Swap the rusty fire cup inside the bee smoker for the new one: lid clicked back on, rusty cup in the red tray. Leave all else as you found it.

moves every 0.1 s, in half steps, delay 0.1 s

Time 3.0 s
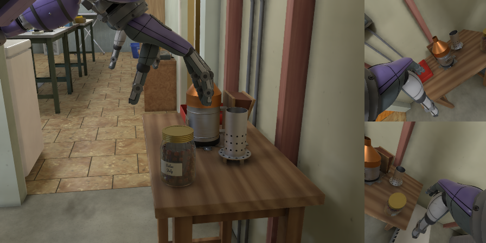C518 R495536394500600500600500510096t515488623i521606624m504606625r487607622e501480323 L466539492500600500400500490096t515512623i521394624m504394625r487393622e374515475

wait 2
Ri501500500r500489501
Ri502500500m501500500r500458494
Rm502500500r502436467
Rm502500500r503448447
Ri501500500r502476456
Rr501496477
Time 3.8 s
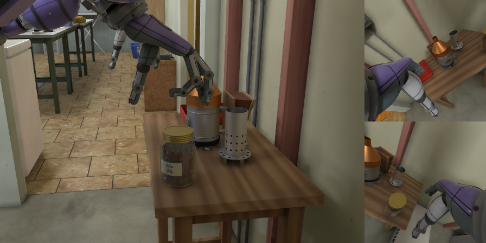C518 R495536394500600500600500510096t515488623i523606624m506606625r490540582e501480323 L466539492500600500400500490096t515512623i521394624m504394625r487393622e374515475

Rr500499493
Rr500500495
B500502500
B500509500
B500517500
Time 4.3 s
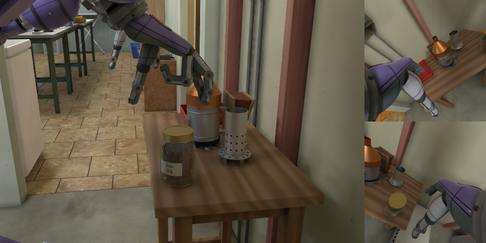C518 R495536394500600500600500510096t515488623i524605624m506606625r490540567e501480324 L466539492500600500400500490096t515512623i521394624m504394625r487393622e374515477

B500525500
B500529500
B500530500
B500527500
B500523500
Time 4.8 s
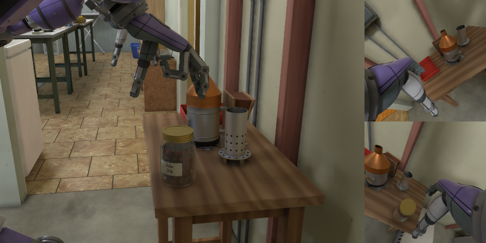C518 R494537409500600500600500510096t515488623i524605624m506606625r490540566e499480339 L465539507500600500400500490096t515512623i521394624m504394625r487393622e373515491

B500516500
B500508500
hold
hold
hold
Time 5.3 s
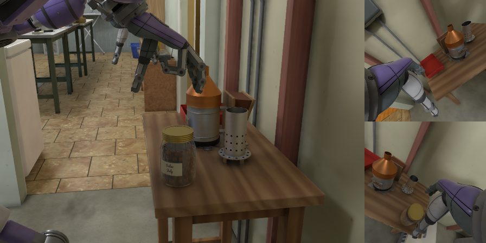C518 R493536414500600500600500510096t515488623i524605624m506606625r490540566e499480343 L464539512500600500400500490096t515512623i521394624m504394625r487393622e372515496

hold
hold
hold
R503480510500494500500t500504501i500493501m500496500
R510464525500488500500t500510501i500487501m500490500
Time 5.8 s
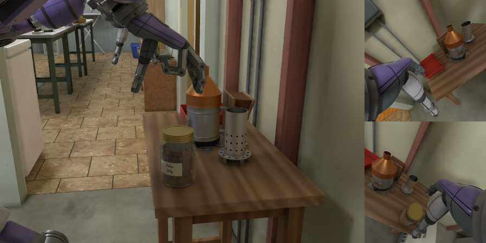C518 R494535415500600500599500511096t515488623i524604625m506606625r490540566e499479343 L464539512500600500400500490096t515512623i521394624m504394625r487393622e372515496

R520462548500484500500t500511501i500486501m500488500
R526470568500480500500t500512500i500488500m500488500
R533478585500476500500t500512500i500489500m500488500
R536486593500474500500t500513500i500489500m500488500
R536494595502474500500t500514500i500489500m500488500
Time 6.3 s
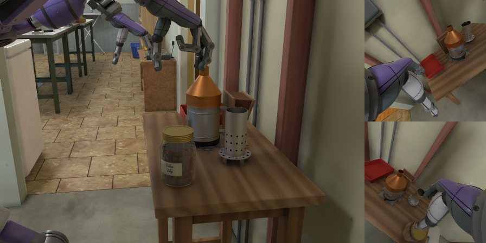C518 R501528434500600499595501530063t515507624i524583626m506587625r490540566e497475353 L464539512500600500400500490096t515512623i521394624m504394625r487393622e372515496

R538498599502474498500t500512500i500495500m500488500
R538500597502476498500i500495500m500495500
R536502593502476500500t500502500i500496500m500495500
R531506583502478500500t500498500i500499500m500499500
R528510571502480498500t500506499i500496499m500495499r500500499
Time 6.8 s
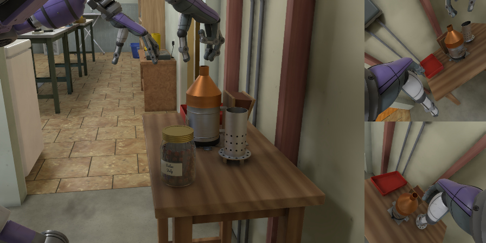C518 R510528459499600499586501551043t515518624i524575626m506576625r490540566e492478370 L464539512500600500400500490096t515512623i521394624m504394625r487393622e372515496

R520516550502486498500t500501500i500499500m500498500
R511520531502492498500t500505499i500496499m500497499
R507516517t500499500i500501500m500501500
Rr500500501
Rt500498501
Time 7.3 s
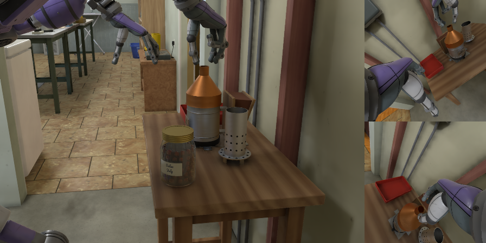C518 R514531467500600500582500557039t515520624i524574625m506574625r490540566e489481377 L464539512500600500400500490096t515512623i521394624m504394625r487393622e372515496

hold
R500504500t500502500i500498500m500498500
R500516500t500506500i500496500m500496500
R498528500
R498532500i500496500m500496500
R498528500t500504500i500496500m500496500
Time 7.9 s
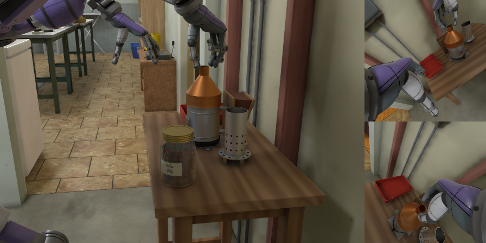C518 R514535467500600500582500557031t515524624i524570625m506570625r490540566e489484376 L464539512500600500400500490096t515512623i521394624m504394625r487393622e372515496

R500516500t500504500i500496500m500496500
R500506500t500504500i500496500m500496500
Rt500504500i500496500m500496500
Rt500499500i500496500m500496500
Ri500496501m500496501
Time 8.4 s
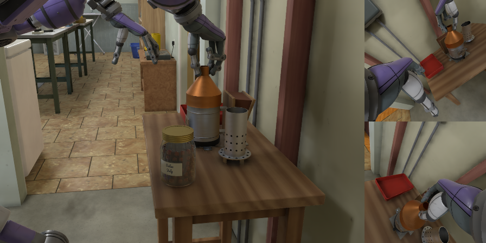C518 R513538467500600500582500557021t515528625i524564625m506564625r490540566e489485376 L464539512500600500400500490096t515512623i521394624m504394625r487393622e372515496

Ri500496500m500496500
Ri500500499m500496500
Ri500501500m500495500
Rt500501500i500499500m501500500
Rt500510498i499494499m500497498r500500498
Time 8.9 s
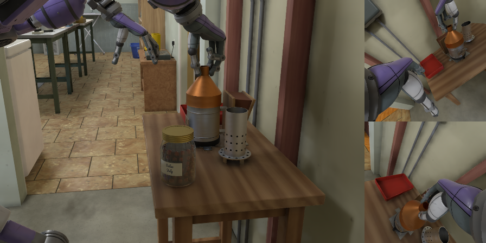C518 R514538467500600500582500557020t515527625i524563626m506560626r490540566e489485376 L464539512500600500400500490096t515512623i521394624m504394625r487393622e372515496

Rt501518495i499490497m500493496r500500497
Rt502519494i498490497m499491496
Rt502516495m500492496r500500497
Rt502516495m500491496r500500497
Ri499490497
Rr500500497
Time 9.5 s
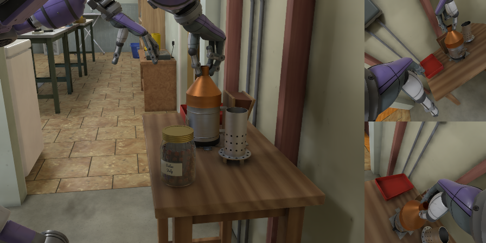C518 R514538467500600500582500557016t515529624i524561626m507560625r490540561e489485376 L464539512500600500400500490096t515512623i521394624m504394625r487393622e372515496

hold
Rt501517495r500501497
hold
R500498502
R500492502t501519494i498490496m499491496r500501498
R498488500t502522493i498489496m499490496
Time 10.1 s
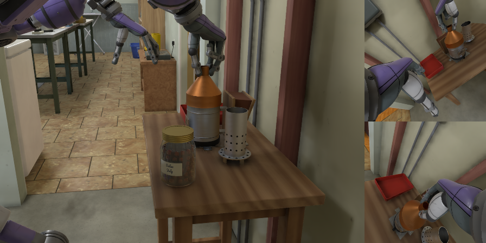C518 R514538467500600500582500557016t515529624i524561626m507559625r490542558e489485377 L464539512500600500400500490096t515512623i521394624m504394625r487393622e372515496

R498488500t502524491i497487495m499489495
R500494498t502521493i498489496m499491496r500501499
Rt502517495i498491497m500493497
hold
hold
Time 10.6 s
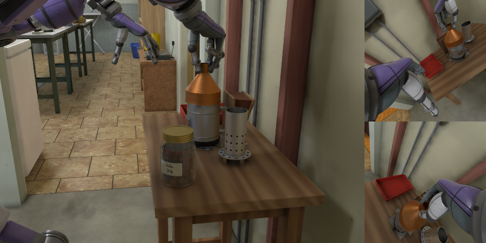C518 R513536467500600500582500557015t515529624i524560625m506559625r490543556e489484376 L464539512500600500400500490096t515512623i521394624m504394625r487393622e372515496

hold
R500478498t502515495i498492497m499494497 L515500485t500495501i500505501m500506500r500506500
R499454494t502514496m499494498 L535500467500498500500t500489501i500511501m500511500r500511500
R496438478500502500500 L550498452500496500500t500489501i500512501m500512500r500512500
R493432461m500495498 L559500445500494500500t500487500i500512500m500512500r500512500
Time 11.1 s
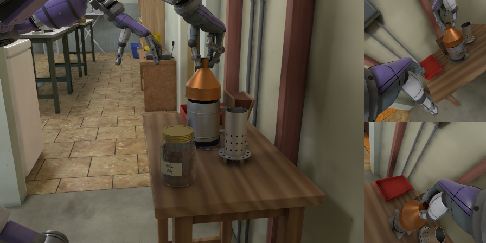C518 R513529465500600500583500557016t515529624i524561625m506559625r490543556e490479374 L471539506500600500401500489084t515503624i521405626m504403625r488403622e376513499

R487438437t502515496m500494497 L568500435500494500500t500495500i500502500m500502500r500506500
R483454416t502516495i498491497 L572500432500496498500t500494500i500503500m500502500r500506500
R480474402500502502500m500493497 L574500430500496498500i500502500m500502500r500502500
R478490398 L574502430500494500500t500496500i500504500m500505500r500504500
R477496394498502502500m500494497 L574502430500494500500i500504500m500505500
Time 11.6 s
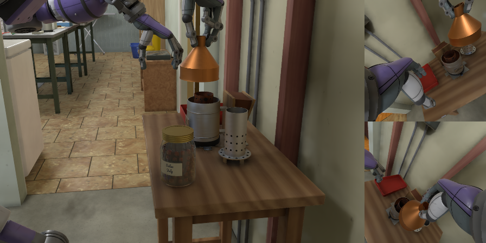C518 R508518443500600501583499556016t515529624i523561625m506559625r490543556e497472353 L490540488499600500401500484069t515494624i521411626m504410625r488411622e395501510

R478500396 L572504432500494498500t500498500i500501500m500501500
R477500396498502502500 L572508432498494498500t500491500i500504500m500502500
R478500396 L570512436498494500500t500498500i500501500m500501500
R478500396500502502500 L563516443t500493500i500505500m500503500e612428481
R478502396 L552520450500496498500t500504500i500499500m500501500e592458478
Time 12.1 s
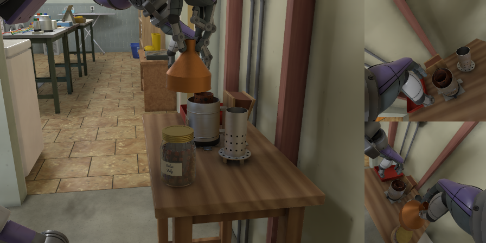C518 R503518415500600501584499554016t515529624i523561625m506559625r490543556e497472326 L508542471499600500402499479059t515488624i521415626m504413625r488413622e426476511

R480502408498502500500 L533524465i500499500e564478481
R483500420 L520522480
R485500437 L509516493
R490500453
R494500475
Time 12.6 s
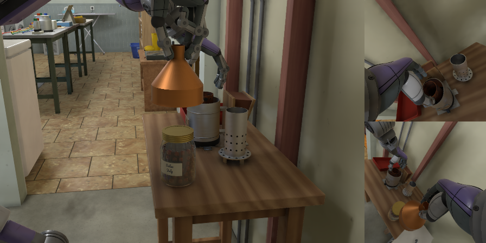C518 R498518396501600500584499553016t515529624i523561625m506559625r490543556e491473307 L514547466500600500402500478063t515492624i521414626m504414625r488413622e436472508

hold
hold
hold
L500512500t500495500i500504500m500505500r500505500
L500524502
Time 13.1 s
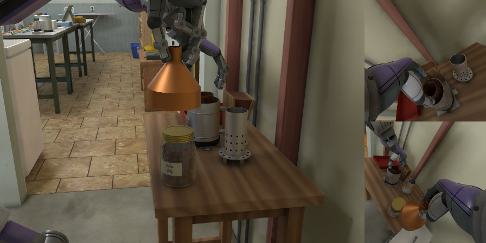C518 R498518394500600500585500553016t515529624i523561625m506559625r490543556e491473306 L514548466500600500402500478062t515491624i521415626m504415625r488414622e436473508

Rt501515496i499491497m500494498 L500528502i500504500m500505500r500505500
L500524500t500496500i500505500m500505500r500505500
L500514498t500496500i500505500m500505500r500505500
Lt500496500i500505500m500505500r500505500
Lt500496500i500505500m500505500r500505500
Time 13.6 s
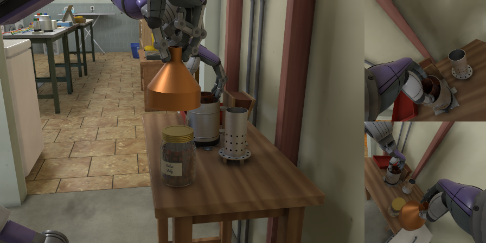C518 R498518394500600500585500553016t515529624i524561625m506559625r490543556e491473306 L514553466500600500402500478047t515484624i521423626m504423625r488423622e438474507

Lt500496500i500505500m500505500r500505500
Lt500501500i500506500m500500499r500505500
Lt500497499i500502499m500501499r500505500
Lt500489498i500505499m500503499
Lt501480496i500507498m500505499
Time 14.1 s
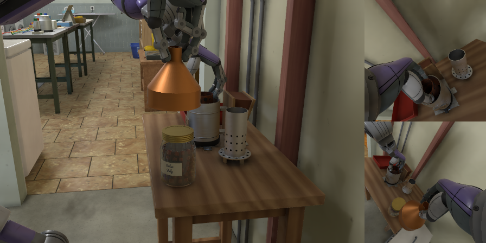C518 R498518394500600500584500553016t515529624i524561625m506559625r490543556e491473306 L514553466500600500402500478044t515485624i521426625m504425625r488429622e438474507

Lt501480496i500510498m500506499
Lm500507499r500501500
L500496500t501482497i499511498
L500480500m500508498
L500456500
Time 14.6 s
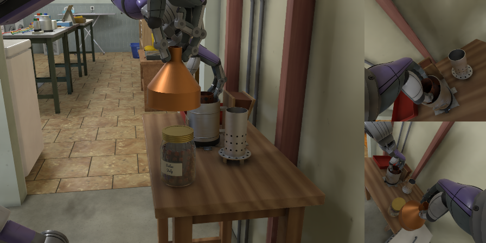C518 R498518394500600500584500553016t515529624i524561625m506559625r490543556e491473306 L514552466500600500402500478042t515482624i521426625m504425625r488431622e437474507

L500434500
L500416500
L500406500500498500500
L502402504500496500500
L503416518500494502500
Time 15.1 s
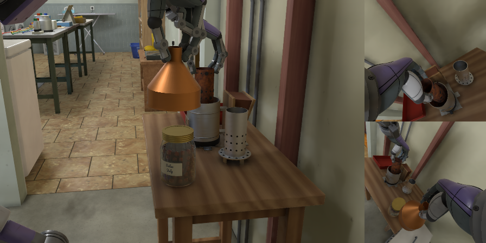C518 R498518394500600500584500553016t515529624i524561625m506559625r490543556e491473306 L514529466501600500403501477042t515482624i521426625m504425625r488431622e431467508

L507434539500494502500
L511460565500492500500
L513478589500490500500e471524512
L516494604500490500500e473530512
L517506606500490500500e481526508
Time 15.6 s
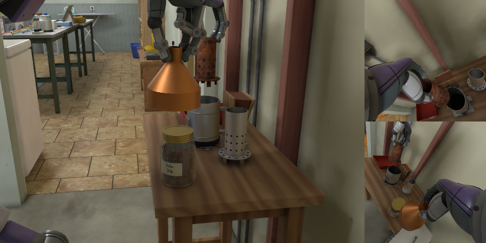C518 R498518394500600500584500553016t515529624i524561625m506559625r490543556e491473306 L517519485500600500405500469042t515482624i521426625m504425625r488431622e425470510

L518522604502490500500e485522507
L514536595502490500500
L513552583500490500500
L510564569500490498500
L506572547
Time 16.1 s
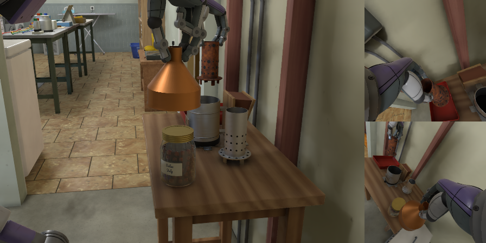C518 R498518394500600500585500553016t515529624i524561625m506559625r490543556e491473306 L520528508499600499408499462042t515482624i521426625m504425625r488431622e424475511

R500500500 L504574530
Rt502516495 L503560514
L501546506
L500522500
hold
